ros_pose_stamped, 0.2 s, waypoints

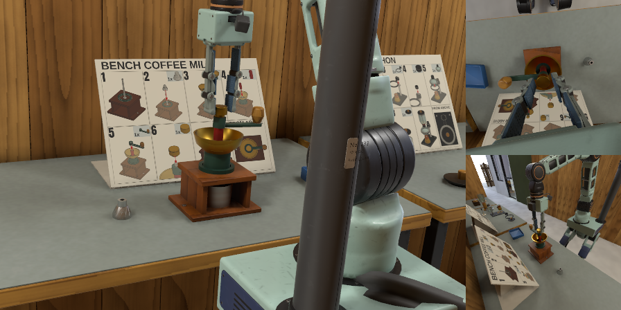R 510 -40 229, 0 0 -100, -17 99 0, 39. Base. Camera -557 526 506, 83 -47 -31, -47 -88 7
pose: {position: {x: 0.5104, y: -0.0405, z: 0.2287}, orientation: {x: 0.084, y: -0.996, z: -0.001, w: 0.000}}
gripper: {position: 0.0388}
base: {forward: 0.0000, left: 0.0000, turn_left: 0.000}

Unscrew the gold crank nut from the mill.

pose: {position: {x: 0.5104, y: -0.0406, z: 0.2282}, orientation: {x: 0.085, y: -0.996, z: -0.002, w: 0.000}}
gripper: {position: 0.0228}
base: {forward: 0.0001, left: 0.0002, turn_left: 0.000}
